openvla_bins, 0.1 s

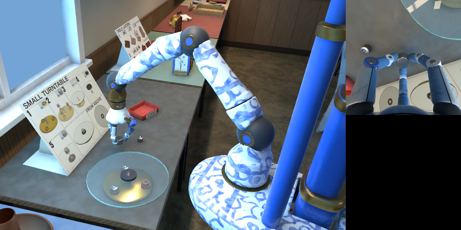R -216 96 1225, -6 86 50, -96 10 -28, 26, tips 0 -22 147, 18 10 146, -19 10 147. Base. Camera 770, 6 -86 -51

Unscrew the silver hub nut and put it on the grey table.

127 134 131 128 128 128 20 128 128 128 128 128 128 128 128 128 128 128 128
